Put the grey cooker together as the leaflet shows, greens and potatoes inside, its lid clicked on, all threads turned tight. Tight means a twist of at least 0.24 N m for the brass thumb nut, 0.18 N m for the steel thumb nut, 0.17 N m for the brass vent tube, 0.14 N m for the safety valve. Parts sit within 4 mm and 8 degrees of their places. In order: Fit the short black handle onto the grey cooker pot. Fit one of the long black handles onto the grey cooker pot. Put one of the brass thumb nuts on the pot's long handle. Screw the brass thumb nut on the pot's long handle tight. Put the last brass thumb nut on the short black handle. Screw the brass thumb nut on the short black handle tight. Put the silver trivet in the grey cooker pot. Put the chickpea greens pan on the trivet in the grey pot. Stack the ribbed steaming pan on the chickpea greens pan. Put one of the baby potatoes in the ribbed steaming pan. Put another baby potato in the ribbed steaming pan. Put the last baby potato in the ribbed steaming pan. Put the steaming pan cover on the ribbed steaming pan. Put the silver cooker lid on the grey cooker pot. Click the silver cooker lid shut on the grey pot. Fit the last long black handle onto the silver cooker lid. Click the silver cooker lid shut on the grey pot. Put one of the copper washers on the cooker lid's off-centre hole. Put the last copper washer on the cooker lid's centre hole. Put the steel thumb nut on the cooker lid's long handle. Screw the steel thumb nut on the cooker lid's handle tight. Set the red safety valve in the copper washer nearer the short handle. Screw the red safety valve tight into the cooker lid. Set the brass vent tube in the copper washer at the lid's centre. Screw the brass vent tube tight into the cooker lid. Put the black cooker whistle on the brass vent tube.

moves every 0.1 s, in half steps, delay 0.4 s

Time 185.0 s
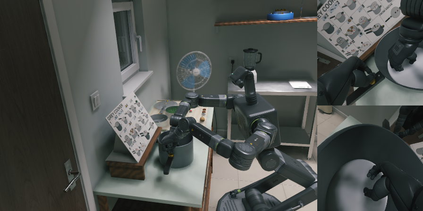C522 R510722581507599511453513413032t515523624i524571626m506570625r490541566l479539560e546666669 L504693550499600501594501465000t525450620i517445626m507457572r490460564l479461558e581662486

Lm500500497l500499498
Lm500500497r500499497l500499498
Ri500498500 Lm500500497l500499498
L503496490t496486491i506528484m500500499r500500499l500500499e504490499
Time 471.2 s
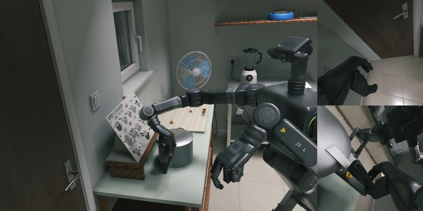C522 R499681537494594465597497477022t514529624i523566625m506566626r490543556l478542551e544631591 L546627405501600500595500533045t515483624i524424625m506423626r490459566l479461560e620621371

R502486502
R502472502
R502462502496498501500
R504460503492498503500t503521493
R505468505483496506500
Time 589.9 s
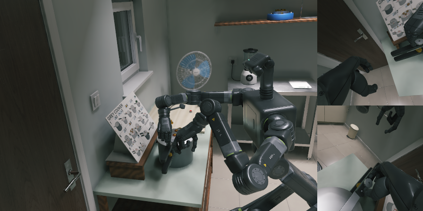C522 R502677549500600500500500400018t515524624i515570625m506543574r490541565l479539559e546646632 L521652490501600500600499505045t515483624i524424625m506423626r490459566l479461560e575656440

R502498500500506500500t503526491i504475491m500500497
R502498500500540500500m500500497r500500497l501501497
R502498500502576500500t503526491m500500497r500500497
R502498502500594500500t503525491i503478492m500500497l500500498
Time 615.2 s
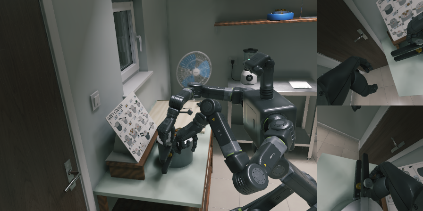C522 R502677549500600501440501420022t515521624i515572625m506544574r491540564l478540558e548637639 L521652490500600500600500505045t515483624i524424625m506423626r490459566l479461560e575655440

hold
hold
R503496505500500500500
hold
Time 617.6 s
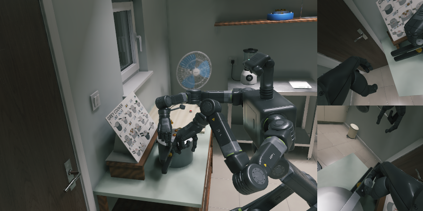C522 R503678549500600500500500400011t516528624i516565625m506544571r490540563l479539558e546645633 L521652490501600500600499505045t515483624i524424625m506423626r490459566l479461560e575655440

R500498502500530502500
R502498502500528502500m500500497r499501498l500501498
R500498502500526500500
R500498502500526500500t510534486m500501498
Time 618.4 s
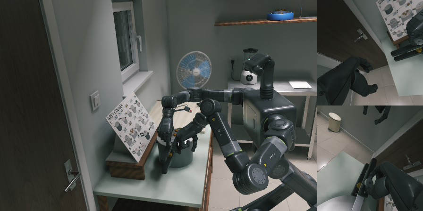C522 R503678549500600500469500405010t510529624i516565625m507544564r490541557l479541552e548643638 L521652490501600500600499505045t515483624i524424625m506423626r490459566l479461560e575655440

R499498504500522502500
R500498502500516500500
R500498502500512500500
R502498502500510500500t512535485i504471487
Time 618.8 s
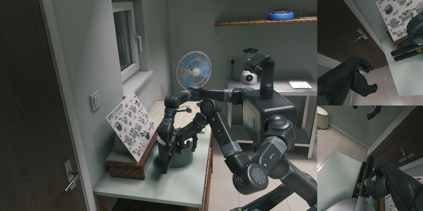C522 R503678549501600500454500411011t510529624i516564625m507545562r490541557l478542551e548641639 L521652490501600500600499505045t515483624i524424625m506423626r490459566l479461560e575655440

R502498502500508500500
R502498502500508500500t513535485
R502498502500508500500
R502498502500508500500
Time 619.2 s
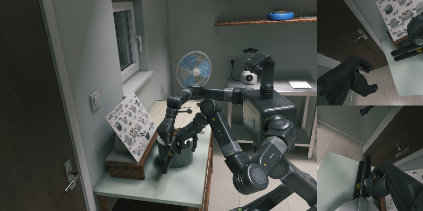C522 R502678549500600500444500417011t511528624i517564625m507545562r490543556l478542551e548639639 L521652490500600500600500505045t515483624i524424625m506423626r490459566l479461560e575655440

R502498502500508500500t514534485
R502498502500508500500
R502498502500508500500
R502498502500510500500t514535485
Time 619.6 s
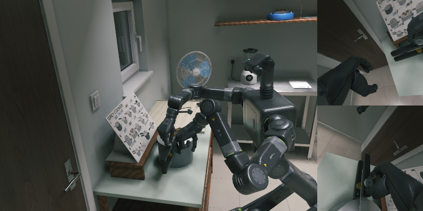C522 R502678549500600500439500421011t511529624i517564625m507545562r490543556l478542551e548639640 L521652490501600500600499505045t515483624i524424625m506423626r490459566l479461560e575655440

R502498500500510500500
R502498500500508500500
R502498502500508502500t515535484
R502498502500508502500
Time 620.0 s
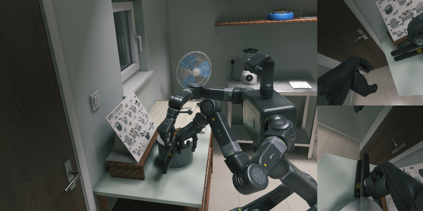C522 R502678549500600500436500424011t512529624i517565625m507545562r490543556l478542551e548638640 L521652490501600500600499505045t515483624i524424625m506423626r490459566l479461560e575655440

R502498502500510500500
R502498500500498500500
hold
hold
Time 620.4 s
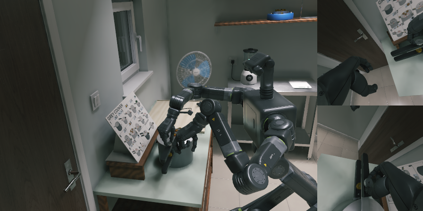C522 R502678549500600500432500427011t512529624i517565625m507545562r490543556l478542551e548638639 L521652490501600500600499505045t515483624i524424625m506423626r490459566l479461560e575655440

hold
hold
Rt509522493i501481494
Rt502504499i500497499
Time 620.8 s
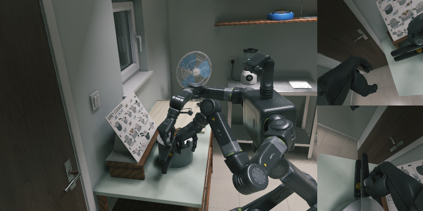C522 R502678549500600500432500427011t514529624i517565625m507545562r490543556l478542551e548638640 L521652490501600500600499505045t515483624i524424625m506423626r490459566l479461560e575655440

Rt500499500i500501500
Rt501499500i501501500
R502498502t501499500i500502500
Rt501499500i500502500
Rt501491499i499508500m500499503r500498502l500499501
Rt501490499i499508500m500498507r500499504l501497503
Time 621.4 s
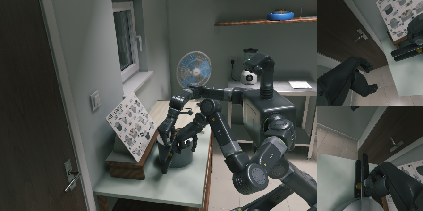C522 R502678549500600500432500427015t513526624i517566625m507545562r490543556l478542551e548638639 L521652490501600500600500505045t515483624i524424625m506423626r490459566l479461560e575655440

Rt501493500i499506500m500498508r500497505l500498505
Rt501499500i499502500m500499507r500499506l500499503
R502490502m500501505l500500502
R502474502t500502500r500501503l501500502
R505454511500502500500r500500502
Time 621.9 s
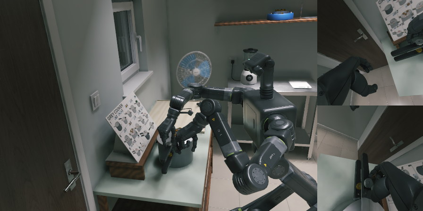C522 R502678549500600500431500427026t515517624i516574625m507543567r490541559l479539553e548638639 L521652490501600500600499505045t515483624i524424625m506423626r490459566l479461560e575655440

R510436534500506500500r500500502l500500502
R516440561500510500500t500500501l500500503
R524472588500512500500t500507499i500493499l500500501e534486573
R528504607500516500500t500501500i499500500l500500501
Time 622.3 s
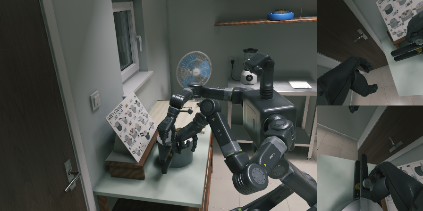C522 R502674549500600500431500427026t515518624i516575625m507544573r490541564l479539557e548637639 L521652490501600500600499505045t515483624i524424625m506423626r490459566l479461560e575655440

R529522613500518500500t500506499i500495499
R529526611500518500500t501516497i502485497m500500498r500500498l500501498
R529528611500516498500t500501500i500499500m500500501r500500501l501500500
R529526611500516498500t499494501i499505501e570516578
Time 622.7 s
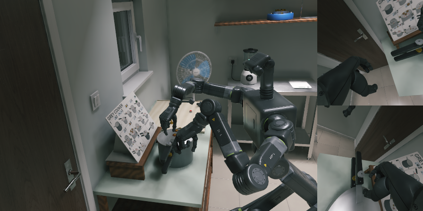C522 R505666563499600500426500433021t515521624i515572625m507544574r490541566l479539559e553632648 L521652490501600500600499505045t515483624i524424625m506423626r490459566l479461560e575655440

R530526609500516498500t499490502l500500501e577516575
R528526609500518500500l500500501e580516567
R530528609500518500500e586514562
R530526609502518498500
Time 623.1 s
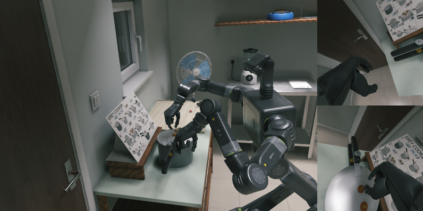C522 R511672586499600500418499443011t516529623i516566624m507544573r490540565l479539559e565637667 L521652490501600500600499505045t515483624i524424625m506423626r490459566l479461560e575655440

R529526611502516500500
R528528609500516500500
R528526609500518500500
R528524607500518498500
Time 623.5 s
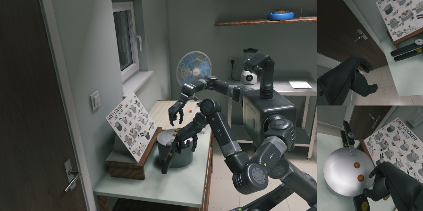C522 R517678608499600499412499453022t515521624i515572625m507544575r490540567l479539560e581640682 L521652490501600500600499505045t515483624i524424625m506423626r490459566l479461560e575656440

R530526609500518498500
R530526609500518500500
R530526609502518500500
R528526609502516500500
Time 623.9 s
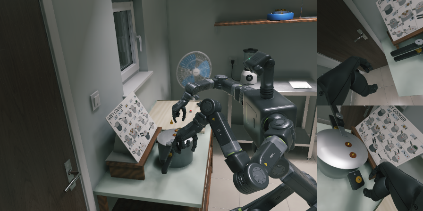C522 R522684631499600500406499465022t515521624i515572625m507544575r490540567l479539560e601643691 L521652490501600500600499505045t515483624i524424625m506423626r490459566l479461560e575655440

R528526609500516500500e568502503
R528528609500518500500e563504500
R528526607500518500500e555504497
R526526606500518500500
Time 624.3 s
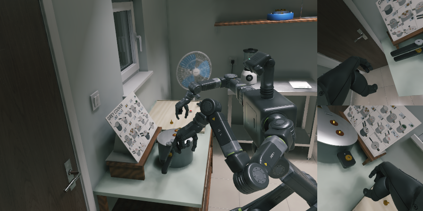C522 R528689654500600500403500477022t515521624i515572625m507544575r490540567l479539560e619643695 L521652490500600500600500505045t515483624i524424625m506423626r490459566l479461560e575655440

R528526609502518500500
R528526609502516500500
R528526609502518500500
R528526607500518500500
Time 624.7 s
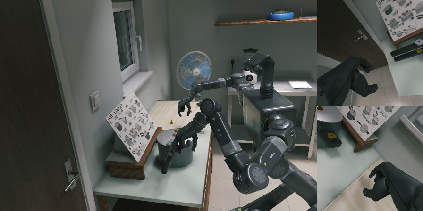C522 R533695676500600499401500489022t515521624i515572625m507544575r490540567l479539560e632644695 L521652490500600500600500505045t515483624i524424625m506423626r490459566l479461560e575655440

R528526607500518500500
R526526606502516500500e502508500
R528526609502518498500e494508501
R526524608500518500500e488508502
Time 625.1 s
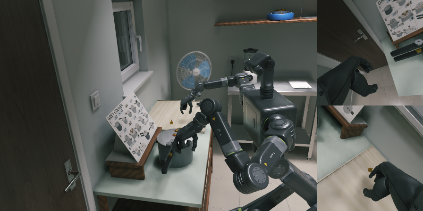C522 R539701699500600500400500501022t515521624i515572625m507544575r490540567l479539560e639643694 L522652490500600500600500505045t515483624i524424625m506423626r490459566l479461560e575655440

R526526606500518500500e479506503
R526524604502518500500e475508505
R527524601502516500500
R522520588502514500500
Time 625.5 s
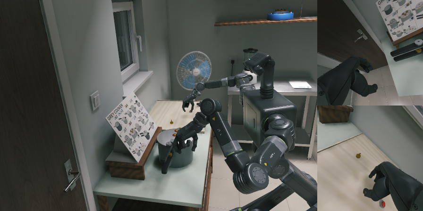C522 R544707722500600500401500514022t515521624i515572625m507544575r490540567l479539560e640644694 L522652490500600499600500505045t515483624i524424625m506423626r490459566l479461560e575655440

R517514567502510500500
R509508540502508500500
R504502517
hold
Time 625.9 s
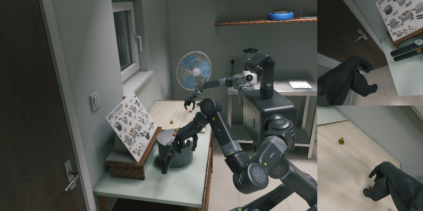C522 R550713743500600499403500525022t515521624i515572625m507544575r490540567l479539560e635645695 L522652490500600500600500505045t515483624i524424625m506423626r490459566l479461560e575655440

hold
hold
hold
hold
